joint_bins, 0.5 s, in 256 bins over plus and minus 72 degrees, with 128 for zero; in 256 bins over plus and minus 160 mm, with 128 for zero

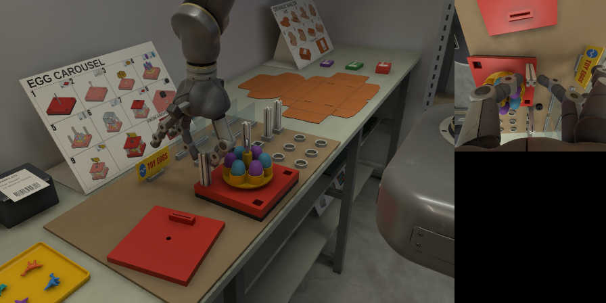R joints 17 35 16 115 -27 34 1, 564 -30 917, 6 0 -100, 100 3 6, 27, tips 0 -26 176, 30 115 164, 0 24 178, -30 118 163. Torso joints 820. Base. Camera 87 510 1314, 53 -70 -48, -81 -59 -4

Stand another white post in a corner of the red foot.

142 123 134 124 127 140 113 46 128 128 128 128 131 126 128 128 128 128 130 127 129 128 128 128
